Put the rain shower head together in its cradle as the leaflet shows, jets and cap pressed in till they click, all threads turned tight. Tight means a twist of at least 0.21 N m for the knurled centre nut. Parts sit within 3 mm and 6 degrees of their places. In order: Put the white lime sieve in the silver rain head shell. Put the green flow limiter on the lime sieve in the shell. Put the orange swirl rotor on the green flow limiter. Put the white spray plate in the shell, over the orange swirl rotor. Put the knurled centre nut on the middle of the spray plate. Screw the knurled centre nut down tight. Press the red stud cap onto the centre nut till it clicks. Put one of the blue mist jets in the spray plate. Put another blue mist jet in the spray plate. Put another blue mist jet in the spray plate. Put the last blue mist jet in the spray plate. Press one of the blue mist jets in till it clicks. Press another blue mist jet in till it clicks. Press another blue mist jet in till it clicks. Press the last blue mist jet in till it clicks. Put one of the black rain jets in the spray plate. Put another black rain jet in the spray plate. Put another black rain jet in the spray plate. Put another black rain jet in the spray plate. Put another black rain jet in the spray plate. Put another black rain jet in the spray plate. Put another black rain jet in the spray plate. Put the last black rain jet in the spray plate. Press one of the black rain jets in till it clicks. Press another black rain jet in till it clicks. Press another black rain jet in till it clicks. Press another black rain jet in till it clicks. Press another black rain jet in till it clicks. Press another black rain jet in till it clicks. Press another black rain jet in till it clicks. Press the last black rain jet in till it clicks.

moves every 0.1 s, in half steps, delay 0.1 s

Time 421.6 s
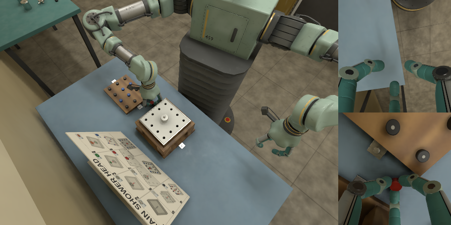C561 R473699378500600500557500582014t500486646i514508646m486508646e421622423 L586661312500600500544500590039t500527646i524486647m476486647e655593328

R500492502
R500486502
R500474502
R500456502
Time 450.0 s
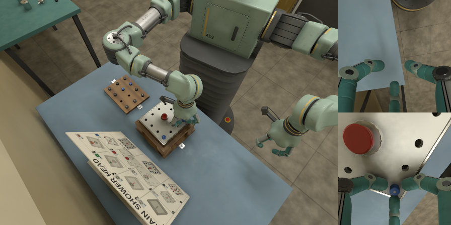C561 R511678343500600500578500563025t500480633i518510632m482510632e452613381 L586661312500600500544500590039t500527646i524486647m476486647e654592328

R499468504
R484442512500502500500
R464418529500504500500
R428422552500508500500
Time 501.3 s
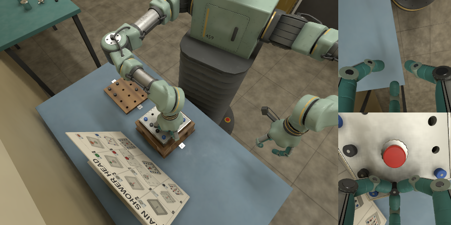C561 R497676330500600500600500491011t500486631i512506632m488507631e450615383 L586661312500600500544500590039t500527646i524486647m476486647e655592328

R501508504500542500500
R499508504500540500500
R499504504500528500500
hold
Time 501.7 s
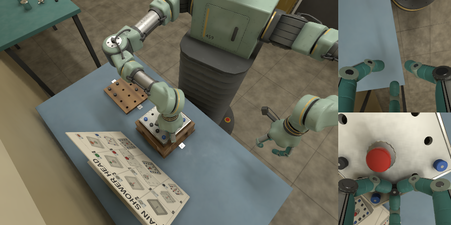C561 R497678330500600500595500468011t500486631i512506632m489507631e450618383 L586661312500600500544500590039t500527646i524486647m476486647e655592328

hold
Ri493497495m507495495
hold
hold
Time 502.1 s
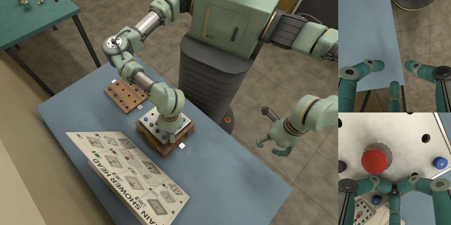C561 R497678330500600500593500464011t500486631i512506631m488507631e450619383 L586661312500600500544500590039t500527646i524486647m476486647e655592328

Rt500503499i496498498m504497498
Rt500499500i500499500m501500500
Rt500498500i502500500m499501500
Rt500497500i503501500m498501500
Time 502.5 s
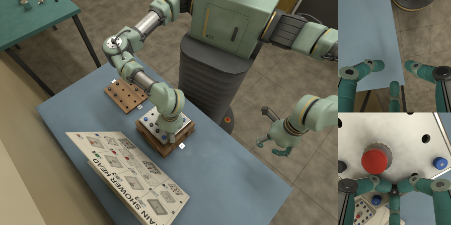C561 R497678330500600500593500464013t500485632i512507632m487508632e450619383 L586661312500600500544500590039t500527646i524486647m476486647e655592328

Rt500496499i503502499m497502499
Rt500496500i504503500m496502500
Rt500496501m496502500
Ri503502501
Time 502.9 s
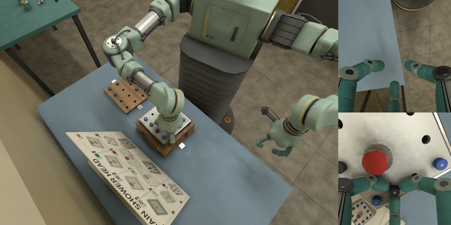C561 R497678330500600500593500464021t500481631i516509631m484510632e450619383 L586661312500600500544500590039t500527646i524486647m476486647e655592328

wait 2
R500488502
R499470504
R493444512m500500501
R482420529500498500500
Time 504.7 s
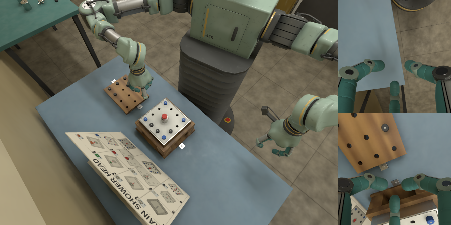C561 R465676377500600500599500485026t500479633i518510632m482511633e418617434 L586661312500600500544500590039t500527646i524486647m476486647e655592328

R444582587500488500500
R461576562
R478564536
R490552517500498502500
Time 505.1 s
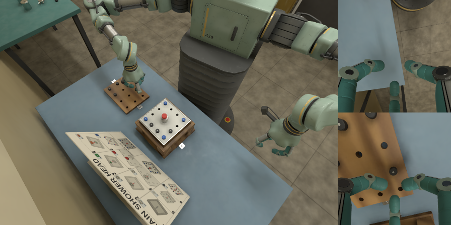C561 R453690394501600499600499493026t500479633i518510632m482511633e416622455 L586661312500600500544500590039t500527646i524486647m476486647e655592328

R497536507
R500520502
R500506502500500500500
hold
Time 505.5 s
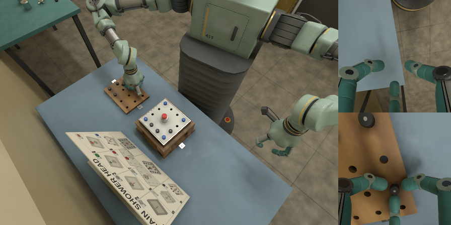C561 R451700397500600500600500495026t500479633i518510632m482511633e417625457 L586661312500600500544500590039t500527646i524486647m476486647e654592328

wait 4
R502498501
R502498500
hold
hold
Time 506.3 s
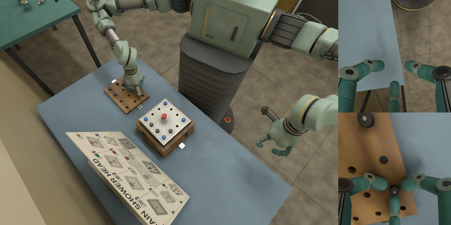C561 R451700397500600500600500495026t500479633i518510632m482511633e417625456 L586661312500600500544500590039t500527646i524486647m476486647e654592328

hold
Rt500504500i497498501m504498500
Rt500505500i496498501m505497500
Rt500505500i496498500
Rt500504500i495497500m505497500
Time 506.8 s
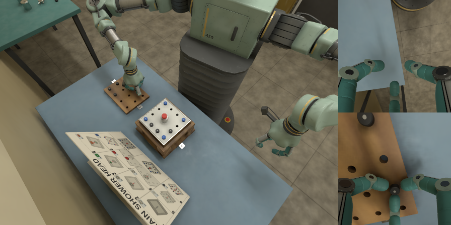C561 R451700397500600500600500495020t500482633i516509633m484509633e417625456 L586661312500600500544500590039t500527646i524486647m476486647e654592328

Rt500504500i495497500m505497500
Rt500504500m505497500
Rt500501499i498499498m502498498
Rt500503497i494497495m506497495
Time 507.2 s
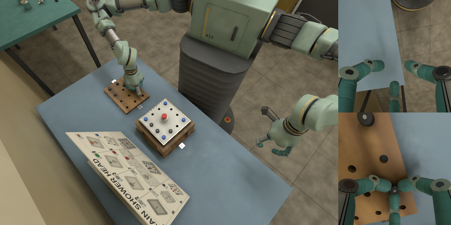C561 R451700397500600500600500495013t500485633i513507634m488507634e416625456 L586661312500600500544500590039t500527646i524486647m476486647e654592328

Rt500505495i491495492m509495492
hold
Ri492496494
Ri492496495m508496495
hold
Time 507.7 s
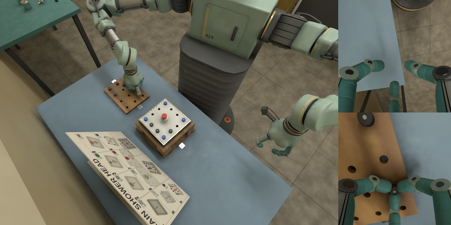C561 R451700397500600500600500495011t500486632i512507632m489506632e417625456 L586661312500600500544500590039t500527646i524486647m476486647e654592328

R500490502
R502480501e497484497
R502464500
R507452494
R525438476
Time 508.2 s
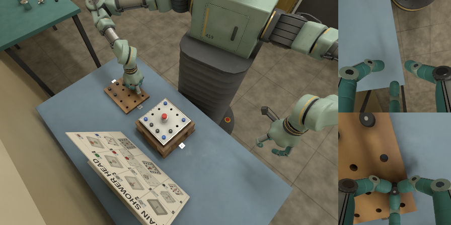C561 R451697397500600500600500495011t500486632i512507632m489506632e416623456 L586661312500600500544500590039t500527646i524486647m476486647e654592328

R546428450
R569418425
R583416407
R591416397
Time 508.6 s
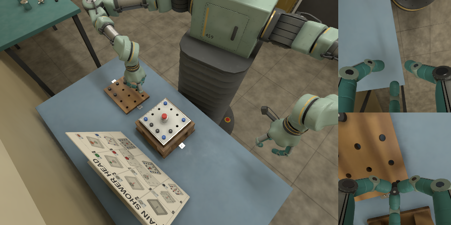C561 R457686390500600500600500495011t500486632i512507632m489506632e416620446 L586661312500600500544500590039t500527646i524486647m476486647e654592328

R595420394
R598424393
R598428393
R600436391
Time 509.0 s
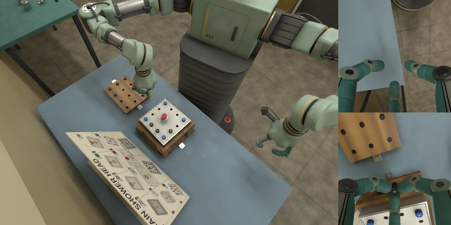C561 R473673372500600500600500495011t500486632i512507632m489506632e422615420 L586661312500600500544500590039t500527646i524486647m476486647e654592328

R601444388
R603458386
R601474386
R590504401
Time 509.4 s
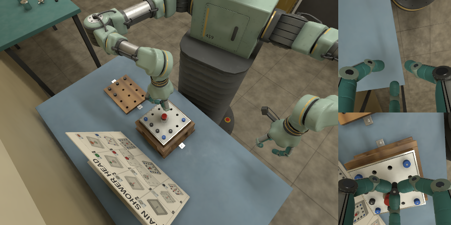C561 R490663353500600500600500495011t500486632i512507632m489506632e435609397 L586661312500600500544500590039t500527646i524486647m476486647e655592328

R572530422
R544546451
R521546477
R506532492i493495496m507495495
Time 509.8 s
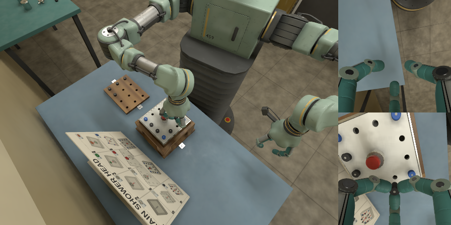C561 R503666337500600501600500495011t500486632i512507632m489506632e449610383 L587661312500600500544500590039t500527646i524486647m476486647e654592328

hold
hold
hold
hold
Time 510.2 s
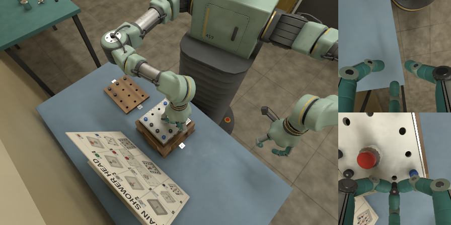C561 R504671336500600500600500495011t500486632i512506632m489506632e451613382 L586661312500600500544500590039t500527646i524486647m476486647e654592328

R499506504
R499514504
R499522504
R499522502500498498500
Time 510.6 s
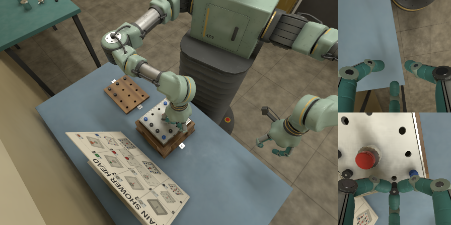C561 R504672336500600500600500495011t500486632i512506632m489506632e450614382 L587661312500600500544500590039t500527646i524486647m476486647e655592328

R500518502500486500500
R499514502500474500500
R500510502500464500500
R499510504500460500500
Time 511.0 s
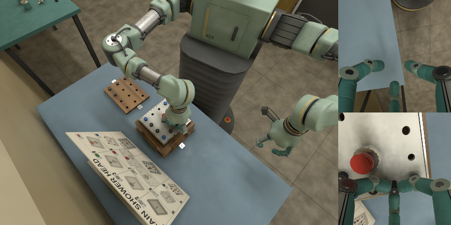C561 R504675336500600500600500499011t500486632i512506632m489506632e451616382 L586661312500600500544500590039t500527646i524486647m476486647e654592328

R499508504500458500500
R499508504500460500500
R500504502500472500500
hold
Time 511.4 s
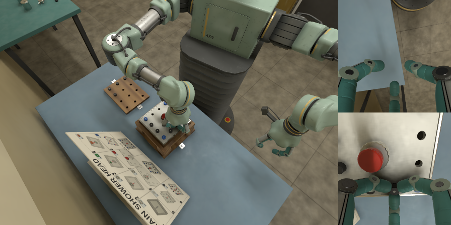C561 R504678336500600500597500524011t500486632i512506632m489506632e451615382 L586661312500600500544500590039t500527646i524486647m476486647e655592328

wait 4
R499498504
hold
hold
R499496504
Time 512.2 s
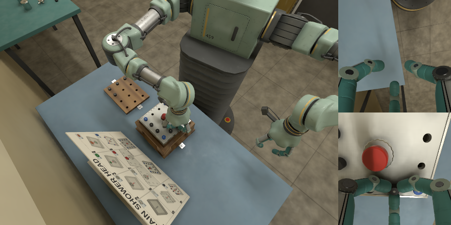C561 R504678336500600500595500530011t500486632i512506632m489506632e451615382 L586661312500600500544500590039t500527646i524486647m476486647e655592328

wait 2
Rt500503499i496497498m504498498
Rt500501500i499500500m501500500
Rt500498500i501501500m499501500
Rt500497499i502501499m498501499
Rt500496499i503502499m497502499
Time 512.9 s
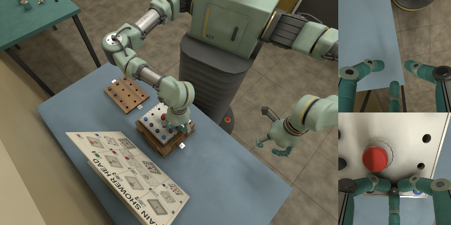C561 R504678336500600500595500530014t500484632i513507633m487507633e451615382 L586661312500600500544500590039t500527646i524486647m476486647e655592328

Rt500495500i505503500m495503500
Rt500497501
Rm497502501
hold
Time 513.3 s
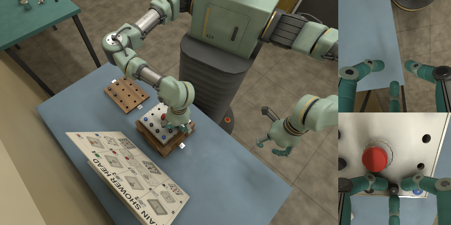C561 R504678336500600500595500530024t500479632i517510632m483509632e451615382 L586661312500600500544500590039t500527646i524486647m476486647e655592328

Rm499501500
R499488502
R499468504
R484440512500504500500
R461414527500510500500
R426414552500518498500
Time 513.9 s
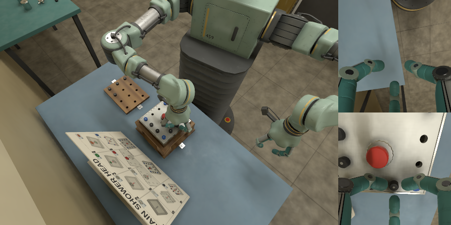C561 R504675336500600500595500530025t500479633i518510632m482510632e450612382 L586661312500600500544500590039t500527646i524486647m476486647e655592328

R390436575500526498500
R365472591500532500500
R354502597500536500500
R354524597500536500500
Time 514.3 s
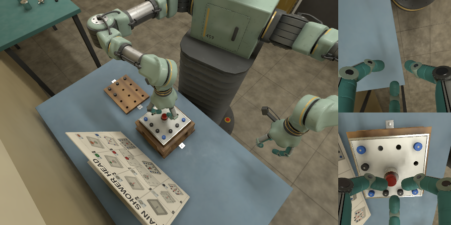C561 R488663347501600500598499517025t500479633i518510632m482510632e437606396 L586661312500600500544500590039t500527646i524486647m476486647e654592328

R358538596500538500500
R360548596502536501500
R362556594502536501500
R362564594502534501500
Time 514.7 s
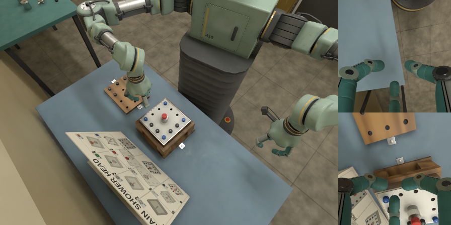C561 R464668362501600499600499496025t500479633i518510632m482510632e422610420 L586661312500600500544500590039t500527646i524486647m476486647e655592328

R365570591500534500500
R369578590500532500500
R376584584500532502500
R395586571500528502500
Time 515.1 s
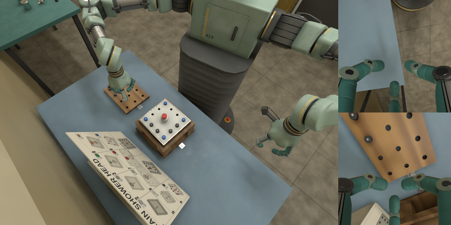C561 R441680378501600500597499476025t500479633i518510632m482510632e416616444 L586661312500600500544500590039t500527646i524486647m476486647e655592328

R422582555500520502500
R452572534500512500500
R477558518e502516508
R493540506
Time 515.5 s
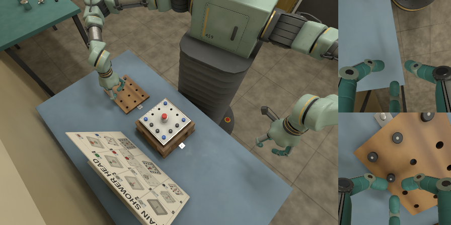C561 R426694388501600500593499463025t500479633i518510632m482510632e416621456 L586661312500600500544500590039t500527646i524486647m476486647e655592328

R500520502
hold
hold
hold
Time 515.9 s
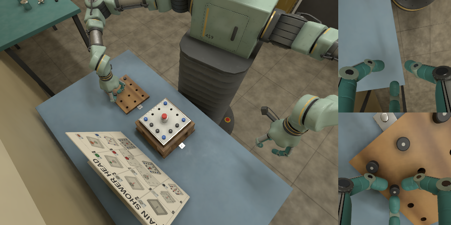C561 R425700388501600500593499462025t500479633i518510632m482510632e416622456 L586661312500600500544500590039t500527646i524486647m476486647e655592328

hold
hold
R502498500
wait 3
Rt500504500i496498500m504498500
Rt500505500
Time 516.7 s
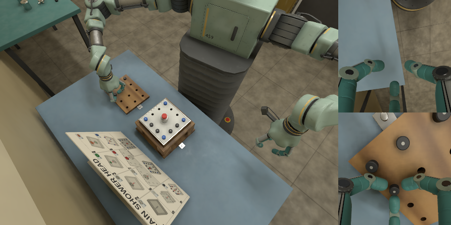C561 R425700388501600500593499463025t500479633i518510632m482510632e416622456 L586661312500600500544500590039t500527646i524486647m476486647e655592328

Rt500505500i496498500m504498500
Rt500504500i496498500m504498500
Rt500504500i496498500m504498500
Rt500504500i496498500m504498500
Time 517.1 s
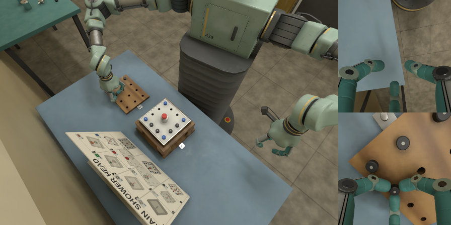C561 R425700388501600500593499463015t500485632i514508633m486508633e416622456 L586661312500600500544500590039t500527646i524486647m476486647e655592328

Rt500500499i498499498m502499498
Rt500502497i495497496m505497496
Rt500505495i492495493m508495493
Rm508495494
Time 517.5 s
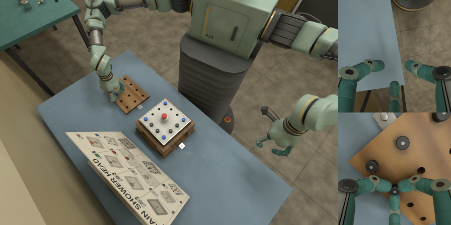C561 R425700388501600500593499463013t500486633i512507633m487507633e416622456 L586661312500600500544500590039t500527646i524486647m476486647e655592328

Rt500505497
hold
Ri493496496
R500488500
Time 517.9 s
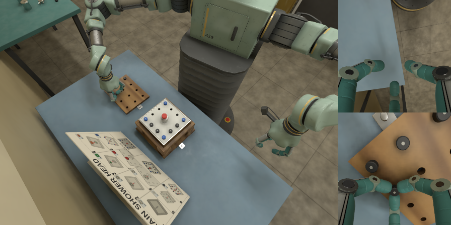C561 R425700388501600500593499463011t500486631i512506631m488507631e416622456 L586661312500600500544500590039t500527646i524486647m476486647e655592328

R502478500
R504464499
R514454497
R541442482500502500500
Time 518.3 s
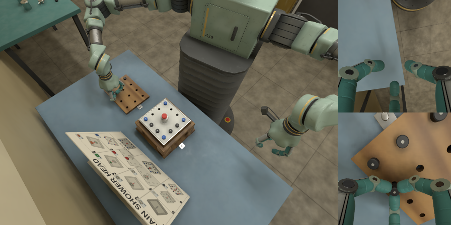C561 R425697388501600500593499463011t500486631i512506632m488507631e416621456 L586661312500600500544500590039t500527646i524486647m476486647e655592328

R574432466500504500500
R608426450500506500500
R626424442500506500500
R635424436500506500500
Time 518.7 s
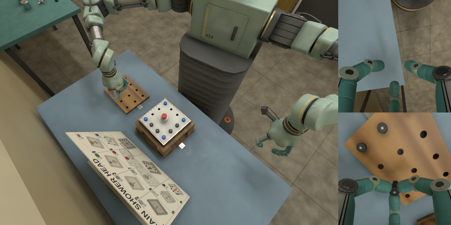C561 R435687383501600500592499461011t500486631i512506632m488507631e416619451 L586661312500600500544500590039t500527646i524486647m476486647e655592328

R639428435500506500500
R639432435500508500500
R641436435500508500500
R643440434500508500500e556476352
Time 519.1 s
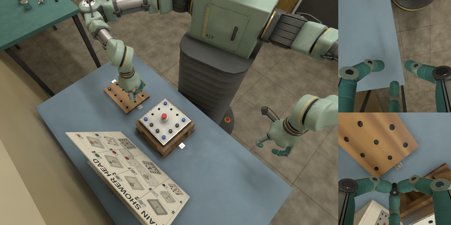C561 R455676373500600500591500458011t500486631i512506632m488507631e418616431 L586661312500600500544500590039t500527646i524486647m476486647e654592328

R645446434500506498500
R647456433500506498500
R645468434500508498500
R634492438
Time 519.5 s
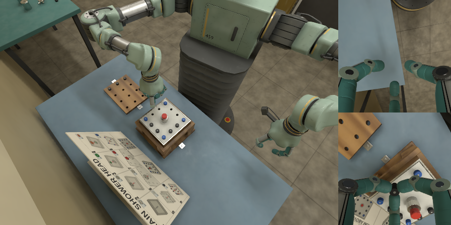C561 R482666360500600500588500453011t500486631i512506632m488507631e429612406 L586661312500600500544500590039t500527646i524486647m476486647e655592328

R613514449500506500500
R576532466
R543536484500502498500
R515526494
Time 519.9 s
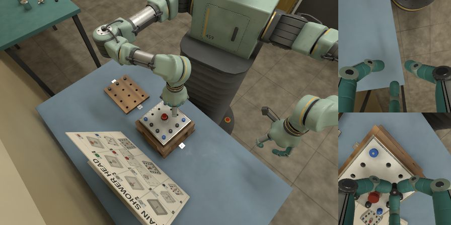C561 R501666351500600500587501451011t500486631i512506632m488507631e443614388 L587661312500600500544500590039t500527646i524486647m476486647e655592328

R504514501
hold
hold
hold
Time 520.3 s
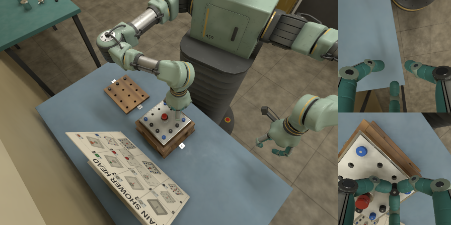C561 R504671350500600500587500450011t500486631i512506632m488507631e445617387 L586661312500600500544500590039t500527646i524486647m476486647e654592328

hold
hold
R497498505
R495498505
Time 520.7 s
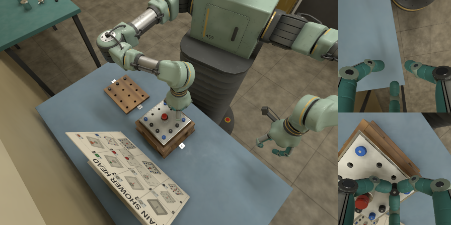C561 R505671350500600500587500450011t500486631i512506632m488507631e445617387 L587661312500600500544500590039t500527646i524486647m476486647e655592328

hold
hold
hold
R501508504i492496495m506495496
R501516504
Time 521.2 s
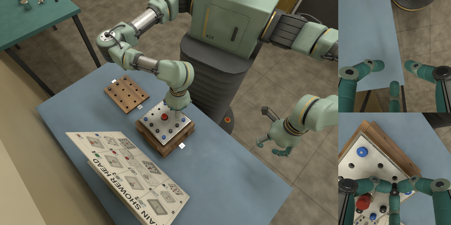C561 R504671350501600500587500450011t500486631i512506632m488507631e444617387 L586661312500600500544500590039t500527646i524486647m476486647e655592328

R501524506
R501522504500504500500
R500518502498514500500
R500514502498528500500
